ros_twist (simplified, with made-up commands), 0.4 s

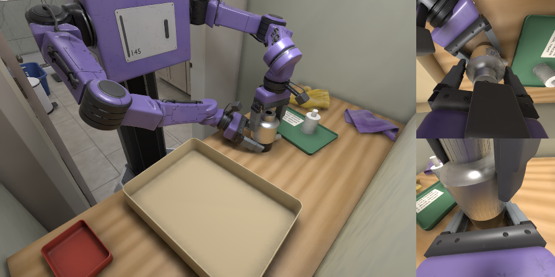R 517 144 22, 81 47 -35, 50 -87 0, 77. L 520 146 96, 0 0 -100, 26 96 0, 87. Camera 798 -373 511, -54 52 -66, 68 73 2

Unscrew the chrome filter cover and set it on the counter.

right_twist: {linear: {x: -0.001, y: -0.001, z: 0.003}, angular: {x: 0.00, y: 0.00, z: 0.00}}
right_gripper: {position: 0.068}
left_twist: {linear: {x: -0.001, y: -0.001, z: 0.001}, angular: {x: 0.00, y: 0.00, z: 0.28}}
left_gripper: {position: 0.047}
